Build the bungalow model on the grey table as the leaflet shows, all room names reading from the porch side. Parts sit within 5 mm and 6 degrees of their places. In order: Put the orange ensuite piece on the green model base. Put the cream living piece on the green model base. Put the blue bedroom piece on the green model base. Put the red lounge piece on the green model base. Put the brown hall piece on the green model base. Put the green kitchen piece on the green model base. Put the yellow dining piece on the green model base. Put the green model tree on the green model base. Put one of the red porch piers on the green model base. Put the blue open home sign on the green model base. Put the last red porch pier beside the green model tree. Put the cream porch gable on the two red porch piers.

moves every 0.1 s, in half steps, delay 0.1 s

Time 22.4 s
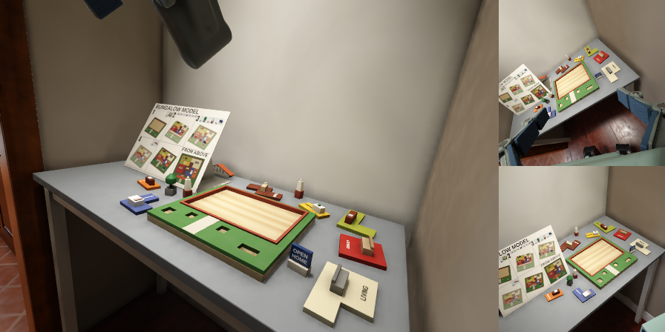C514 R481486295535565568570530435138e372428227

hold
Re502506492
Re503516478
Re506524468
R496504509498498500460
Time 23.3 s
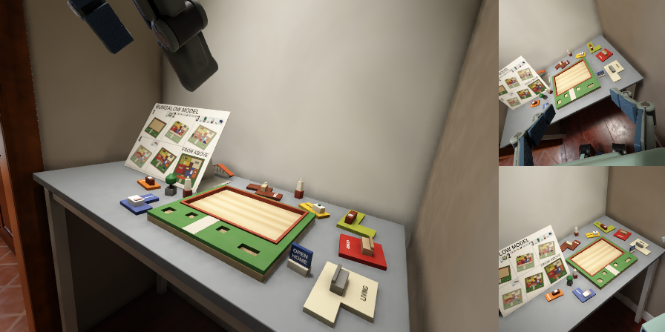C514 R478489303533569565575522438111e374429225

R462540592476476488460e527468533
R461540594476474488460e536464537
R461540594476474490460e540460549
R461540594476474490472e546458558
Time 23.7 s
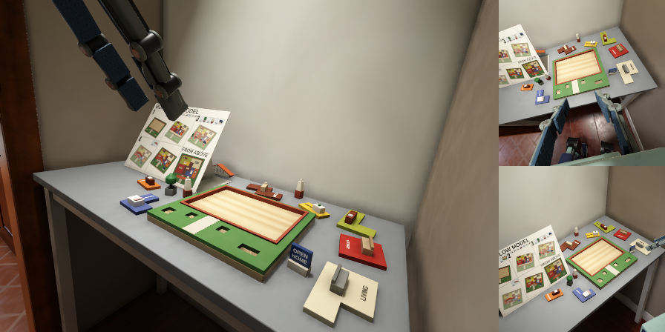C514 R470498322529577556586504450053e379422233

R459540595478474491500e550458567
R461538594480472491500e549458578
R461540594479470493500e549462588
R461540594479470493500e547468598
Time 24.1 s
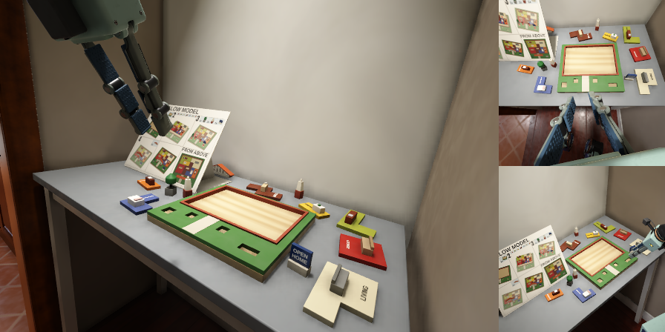C514 R461507343524585546594490469032e389412249

R461538594479470493500e543476603
R463538594479470495500e540484608
R463540596480470497500
R461538595480470497500
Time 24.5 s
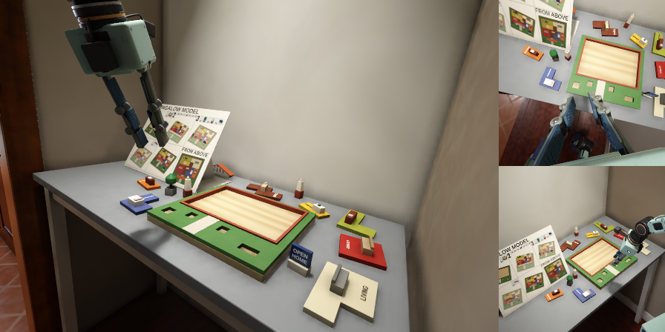C514 R453516364519592536598483493032e399406272

R461538595482470498500
R461540595482468498500
R463540596482468498500
R461538594484468500500
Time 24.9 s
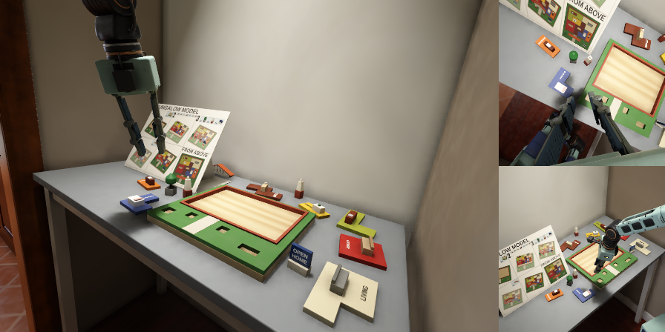C514 R444525384513596525597482519032e404408298

R461540594483468502500
R463540594483468502500
R461542595485468503500e503556606
R461542594485468505500
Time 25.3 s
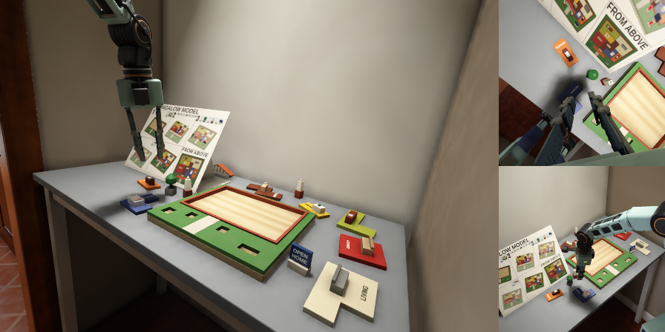C514 R435534405507599513589488544032e406417323

R464546592485468505500
R467550585488470505500
R470554573490474506500
R479548553495482505500
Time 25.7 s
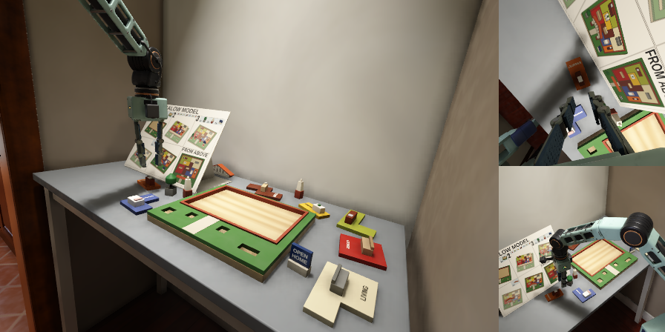C514 R427545424502600502577497564032e407433344

R489542530498490501500
R495528513500496500500
R497512503502498500500
hold
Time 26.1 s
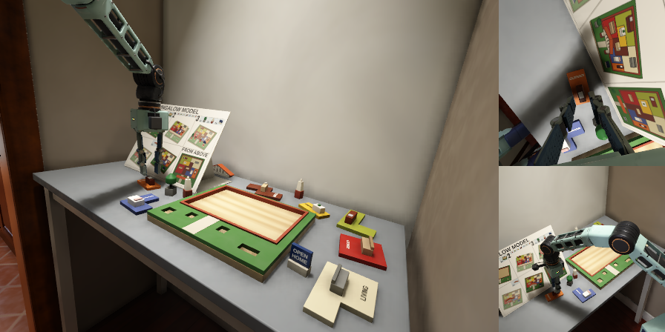C514 R424553430500600499572500569032e408444353

hold
hold
R497508503502500500500
R493518504
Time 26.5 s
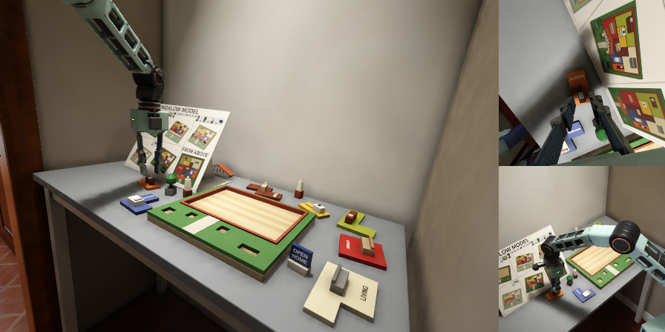C514 R424553430500600500572500570032e408443353

R493524502502500500500
R498524501
R500520500
R500516500
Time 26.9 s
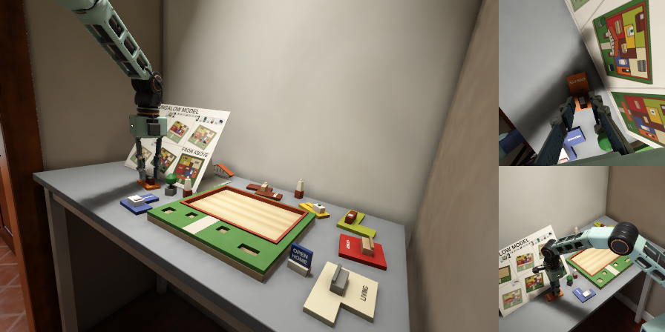C514 R423558431500600501572499570032e408445354

R500508500
hold
hold
R500500500500500500468
hold
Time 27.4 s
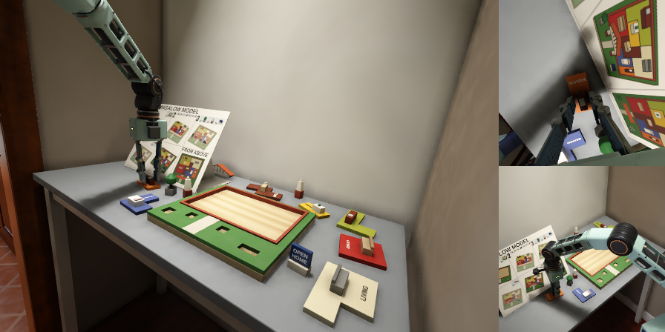C514 R423559431500600501572499570032e408446355

hold
hold
hold
hold
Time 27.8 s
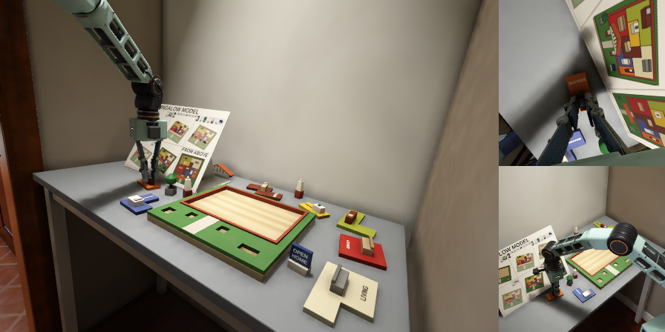C514 R423559431500600501572499570015e408446355

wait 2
R502478500
R505454497500498500500
R519432488500492500500
R534426477498482500500
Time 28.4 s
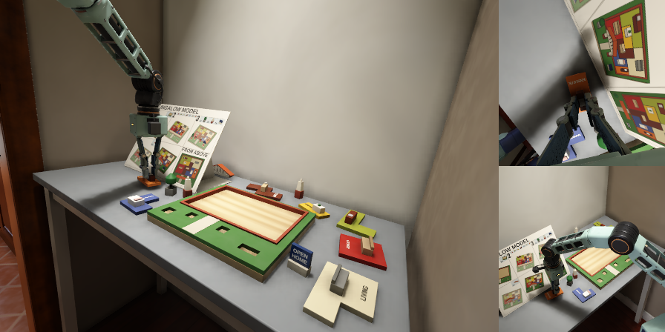C514 R424554431500600502571499570015e408443353

R553434467498472501500
R567448459498466500500
R573464454498464500500
R571476453500462500500
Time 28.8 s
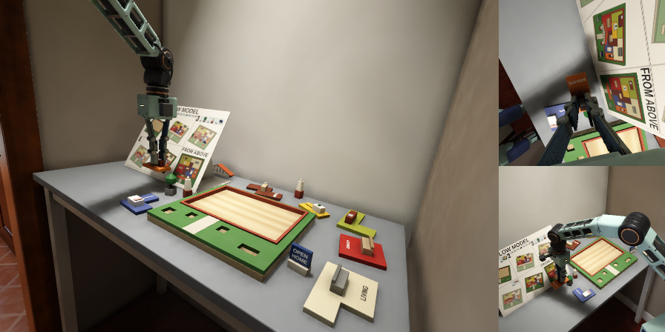C514 R435540424500600501557499582015e414435345

R573486454498462500500
R572490456498462501500
R572494456498462501500
R573498454498464500500
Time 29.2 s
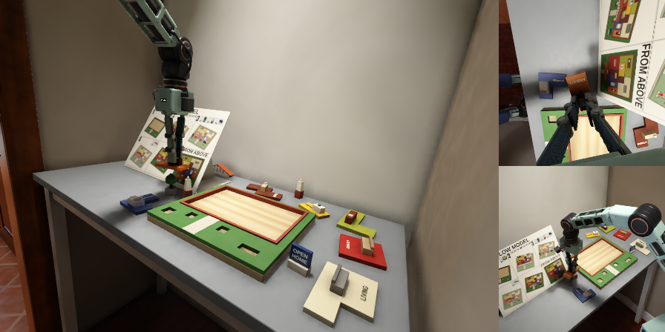C514 R451536414500600501530499595015e422431338

R571498453500464500500
R572498456500462500500
R572500456498462500500
R570502455498462500500
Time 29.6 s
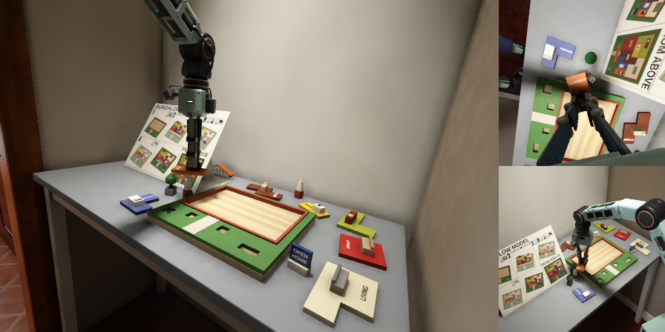C514 R467536404499600501502499600015e430429333

R571502453500462500500
R571500453500462500500
R572500456500464500500
R572500456498462500500
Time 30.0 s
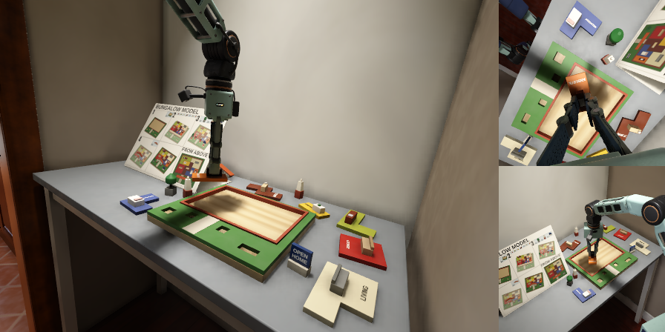C514 R482536394500600501474499596015e438430327

R572500456498462500500
R573502454500462500500
R570506455500462500500
R572508456500462500500e544518471
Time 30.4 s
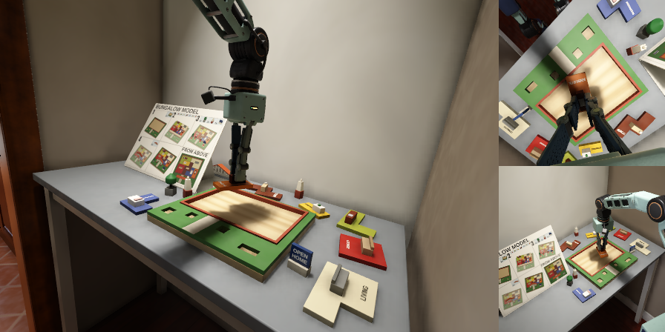C514 R499536384500600500447499585015e446432323

R572516456500462500500
R571524453500464500500
R563536460500468498500
R553544467499472498500
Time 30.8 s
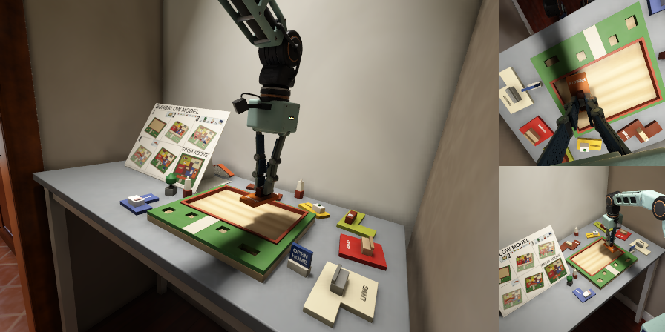C514 R514540374499600500425499566015e456438317

R531546481498482500500
R514538491500492500500
R505520497500498498500
hold
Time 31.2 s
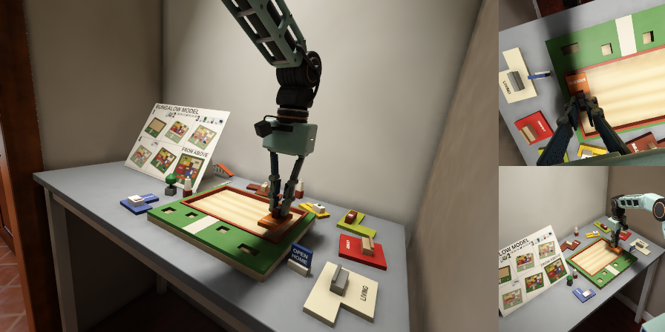C514 R522549370500600500417500555015e462444316

hold
hold
R500504502
R499508504502500500500
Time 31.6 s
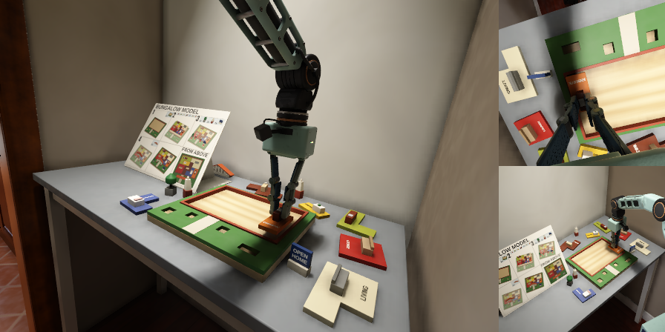C514 R523550369500600500416500555015e462444316

R500510502
R500510500
R498510500
R498510500
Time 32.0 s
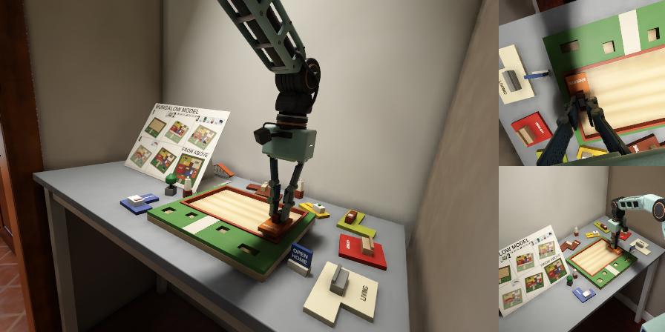C514 R522551370500600501416500555015e463444316

R500510500
R502510500
R502508500
R500508498
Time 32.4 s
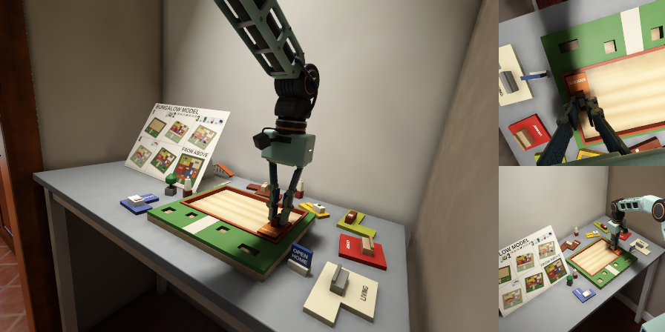C514 R522554370500600501416500555015e463445317

R500510498
R500510498500500500510
R500508498500500500509
hold
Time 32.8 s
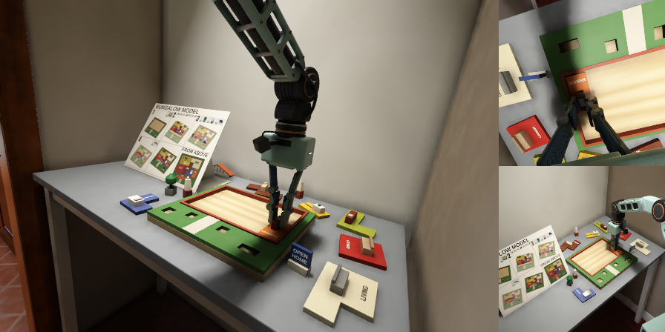C514 R522555370500600501416499555016e464446317

hold
hold
hold
R500478500
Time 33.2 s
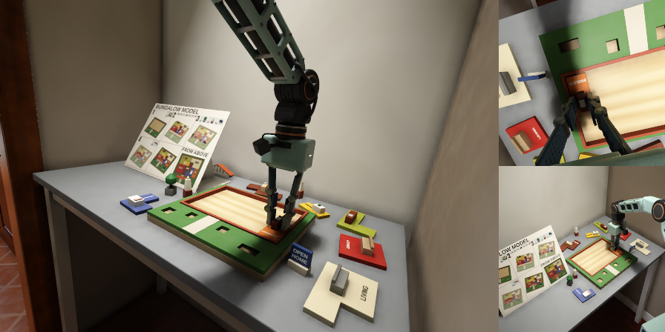C514 R523556369500600501416500555024e464446317

R501456496
R515446473507500496500
R531454446514500491512
R544468420522500487500
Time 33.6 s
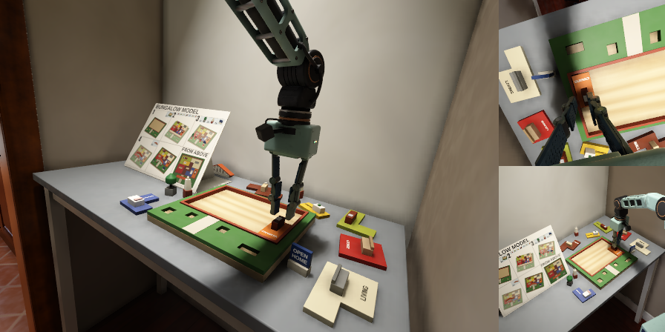C514 R525547366503600504416500555024e462441314

R549486409527500484500
R552498403527500484500
R551504405527500484500
R547514415524500485500
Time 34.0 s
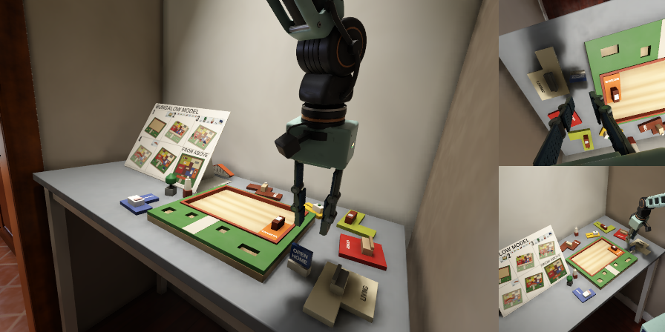C514 R536545346515596523416500555036e461432294

R539520425520500486500
R526526451514500491500
R514528475507500496500
R506518491502500499500
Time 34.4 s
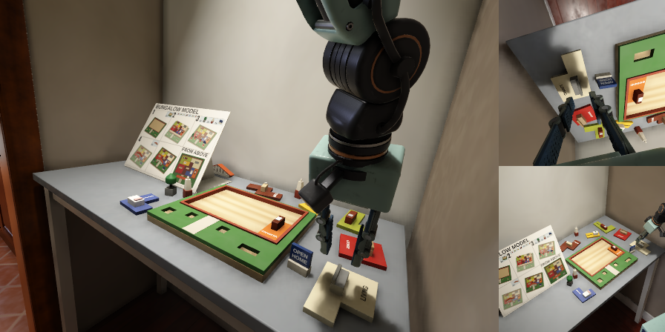C514 R543549332523591536417500555036e463434276

R500506498
hold
hold
R502512499500500498500
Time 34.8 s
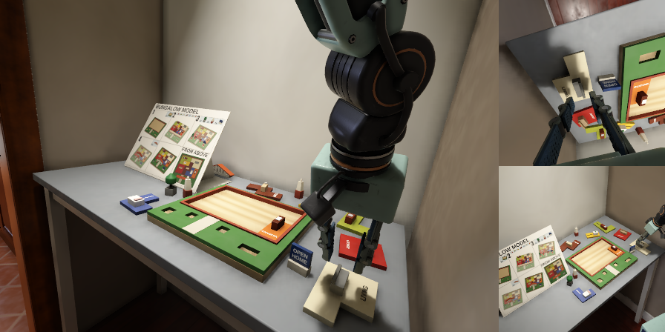C514 R544550331523590536416500555036e464435275

R503526497502500499500
R502534499
R502532500
R500526502
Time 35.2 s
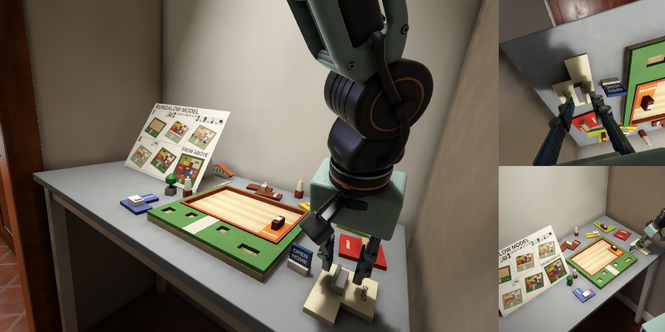C514 R544556331524590537417500555036e466438273

R498520500
R498512500
hold
hold
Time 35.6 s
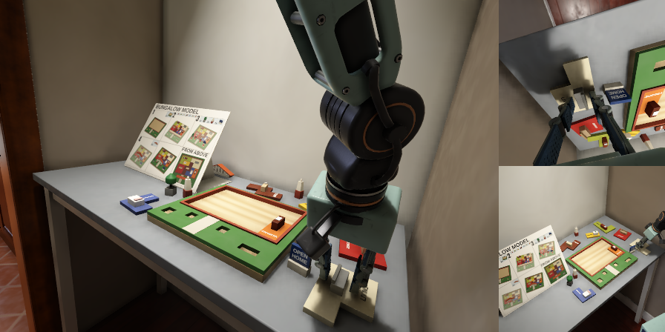C514 R544560331524590537416500555036e468440273

R500500500500500500464
hold
hold
hold
hold
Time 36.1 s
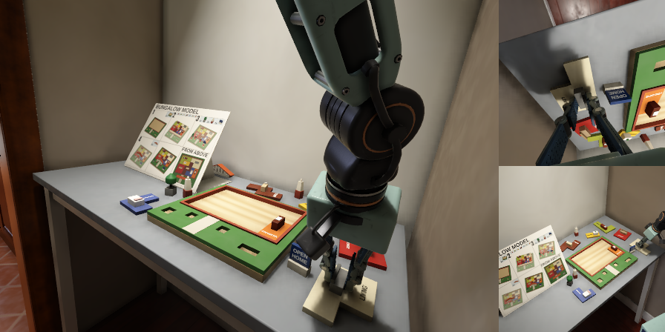C514 R544560331524590537416500555020e468440273

hold
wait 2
R500478500
R500454502500502500500
R498430510500508500500
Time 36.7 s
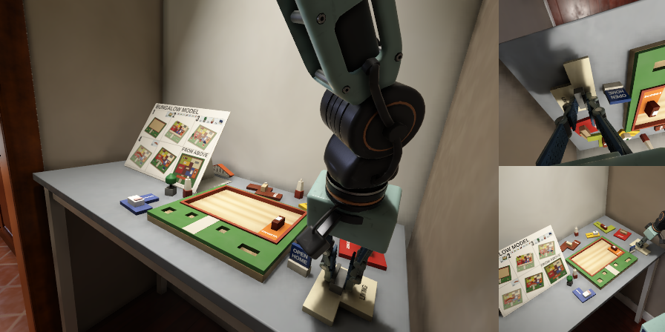C514 R544558331524590537416500555019e468439273

R495416519500514500500
R492416533498524500500
R489428545498532500500
R487446553500536500500
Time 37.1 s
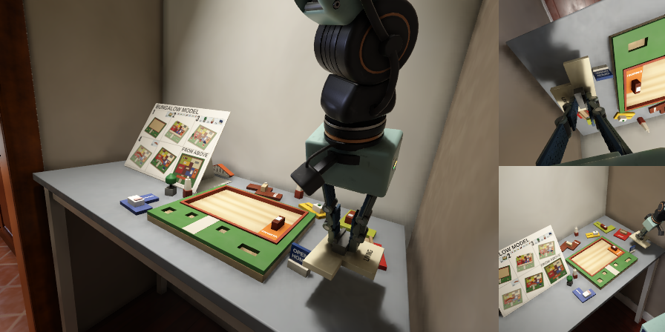C514 R543541335528590534423500564019e458429280

R487460553500536500500
R488472551500536500500
R488478551498538500500
R487484553499538498500
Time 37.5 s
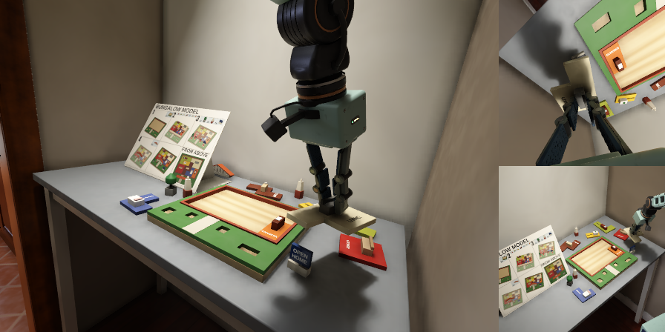C514 R540532346535590525443499582019e449423295

R485488552500538498500
R486494550500538500500
R486496550500536500500
R485498552500536498500
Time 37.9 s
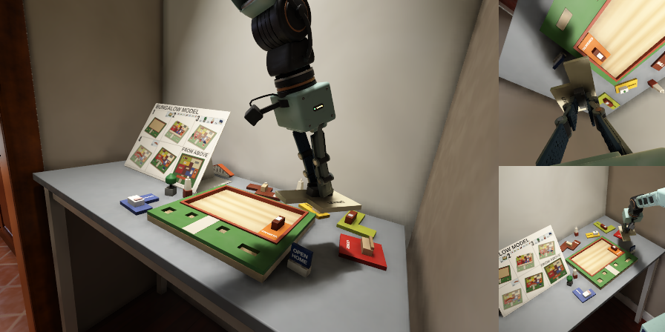C514 R537530358541590514469500595019e442423311

R486498550500538498500
R485502552498538500500
R485506552498536500500
R486508550500536498500e493536556
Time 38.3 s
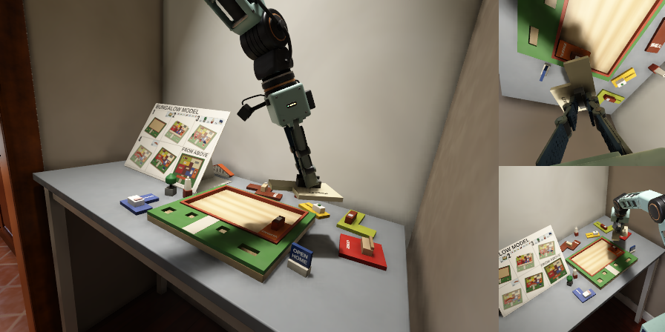C514 R533530369543590502496500600019e437428325

R486510550500538498500
R486514550500538498500
R485520552500536498500
R485530552500536498500
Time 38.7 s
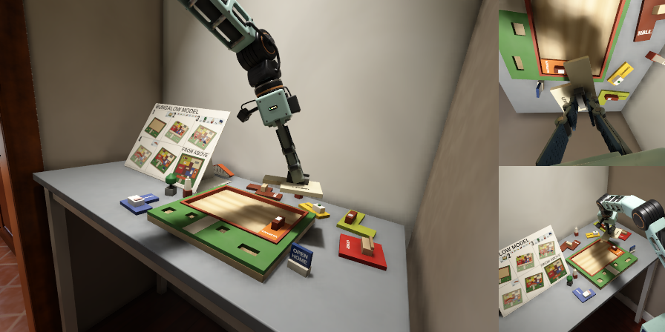C514 R530532380542590489525500597019e436437338

R486540550502534499500
R488556542500530498500
R490566533500524500500
R495560521502514500500
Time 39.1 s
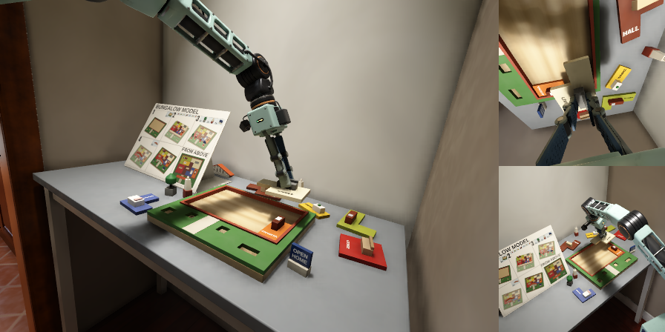C514 R527541390538590478549500587019e438453349

R498542508
R500518502
R498506500500500500500
hold
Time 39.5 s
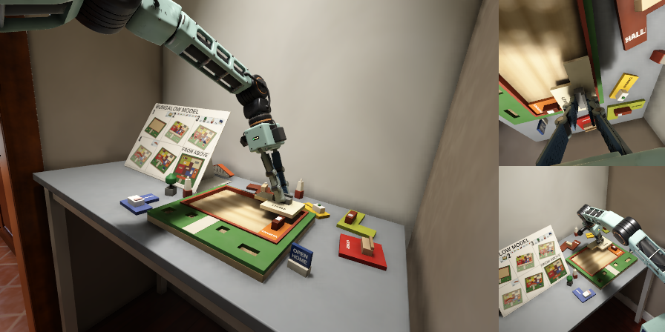C514 R526551393536590477555500584019e440461353

R500500500
hold
R500504498501500502500
R501508496
R500510498
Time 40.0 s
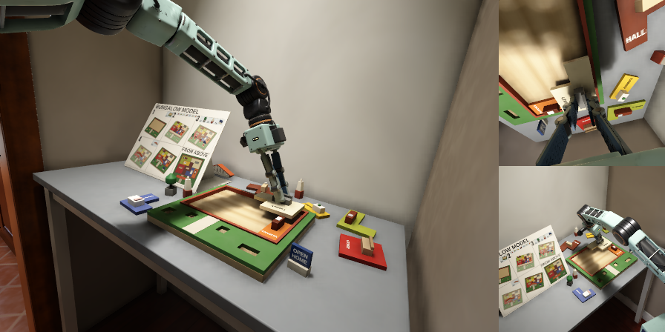C514 R526551393536590477555500584019e440461353

R500510500
R500510500
R500508500
R500508500
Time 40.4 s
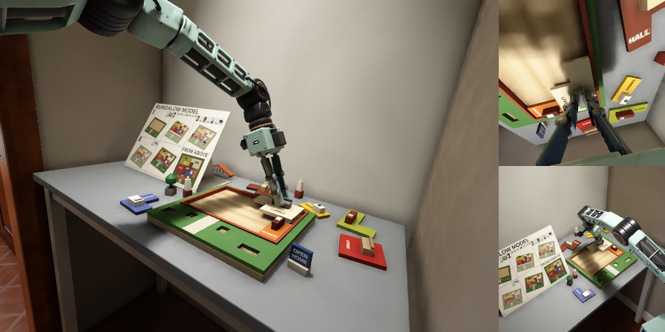C514 R526554393535591477555500584019e440462353

R500508500
R502510500
R502514499
R502516499
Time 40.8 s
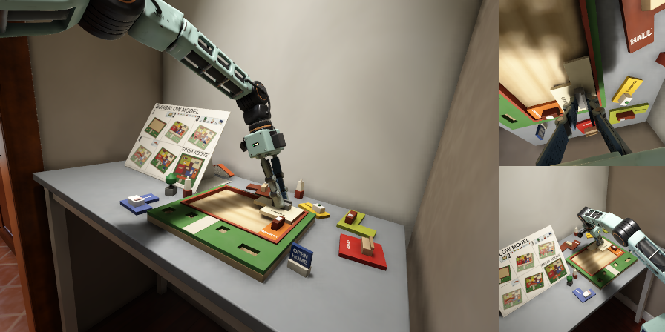C514 R526555393535590476555500584019e441463353

R502518499502500500510
R502516499504500501508
R502502500500500500500
hold
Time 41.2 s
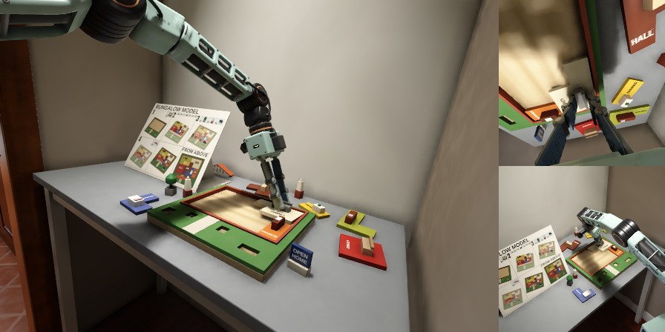C514 R527556393535591477555500584029e441464353

R500502500
hold
hold
hold
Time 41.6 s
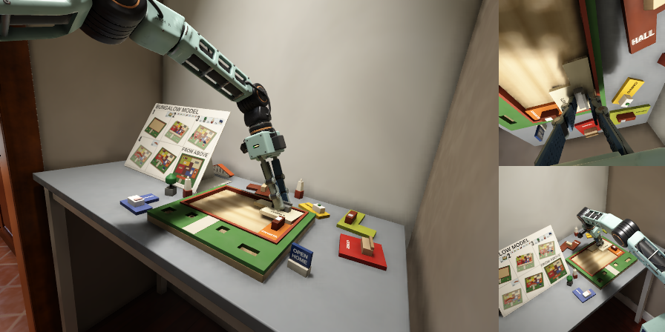C514 R527556393535590476555501584027e441464353

R500502500500500500472
hold
hold
hold
hold
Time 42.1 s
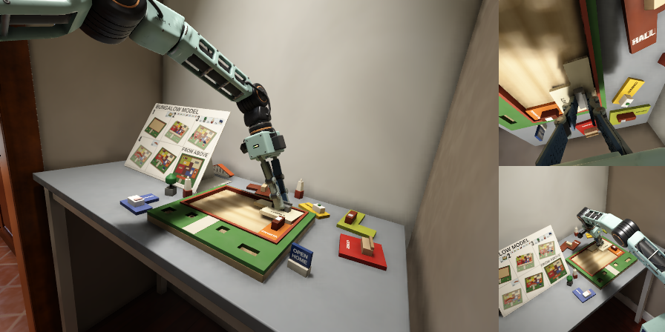C514 R527556393535590476555501584021e441464353

hold
hold
R500498500
R500492500
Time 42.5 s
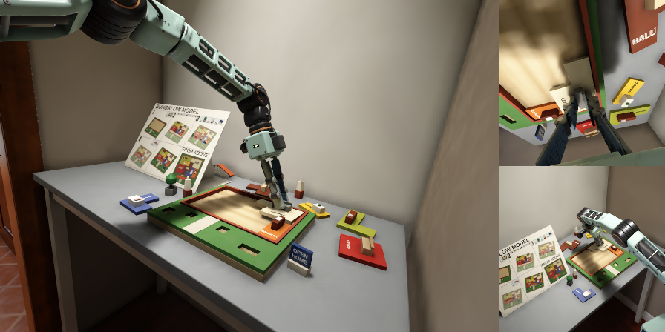C514 R527556393535590475555502584020e441464354

R500492500502502500500
R500496500
R500504500
R500508500
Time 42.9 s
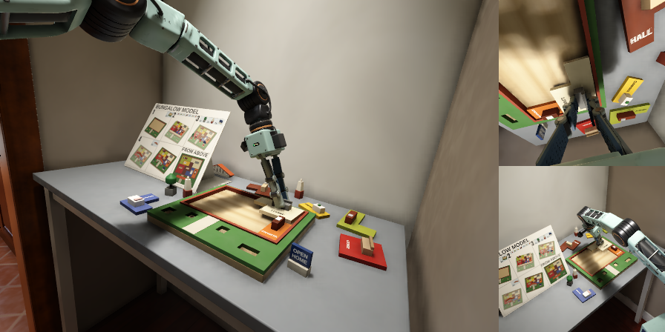C514 R526555393535591476555501583019e441463353

R500506500
R500506500
hold
hold
R500504500
